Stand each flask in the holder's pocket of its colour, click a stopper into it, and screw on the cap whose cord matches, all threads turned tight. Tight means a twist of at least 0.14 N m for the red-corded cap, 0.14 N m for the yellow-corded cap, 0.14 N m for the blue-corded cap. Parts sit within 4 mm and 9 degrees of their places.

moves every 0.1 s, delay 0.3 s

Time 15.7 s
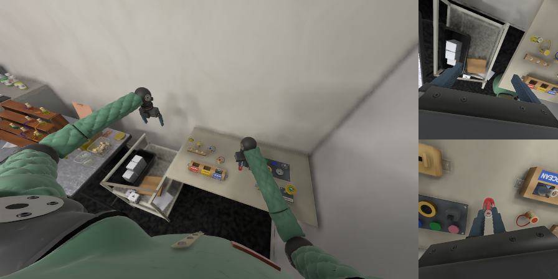C550 R551704373500600500401500484017e591680257 L404665428500600500598500478110e340610319

R446494504500470501500
R446496505500469501500
R447497505500470500500
R447497504500470501500
R448498504500470501500
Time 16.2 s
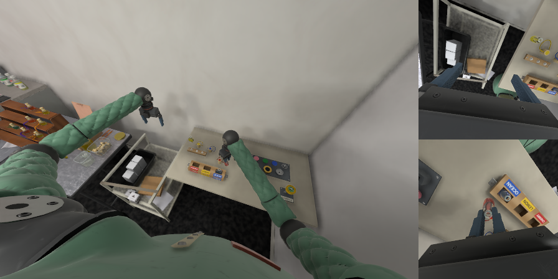C550 R524695376500600500423500436017e589676273 L404665428500600500598500478110e341610319

R448499504500471501500
R448502505501471501500
R450507505501471500500
R461515503500477500500
R472519501500484501500
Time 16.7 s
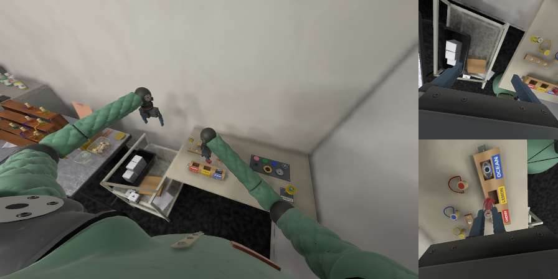C550 R495694379500600499471499404017e580669290 L405665428500600500598500478110e341609318

R486516500500491501500
R497510500
R501505499
R501502499
hold
